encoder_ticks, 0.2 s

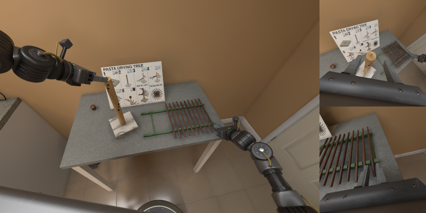R joints 13 26 -15 86 -28 -30 -145, 627 -288 54, 75 27 -60, 33 -94 -1, 20. L joints 84 70 -62 129 -67 -16 -59, 545 327 423, 70 -31 -65, -41 -91 0, 63. Torso joints 911. Base. Head 8 48. Camera 128 11 745, 66 9 -74, 14 -99 0
2199,2349,1877,3025,1729,1703,394,20,3001,2839,1343,3515,1286,1871,1379,63,911,0,0,2048,2138,2595

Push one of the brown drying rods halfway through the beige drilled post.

2199,2349,1877,3027,1729,1704,394,20,2987,2833,1338,3507,1299,1855,1370,63,911,0,0,2048,2138,2595
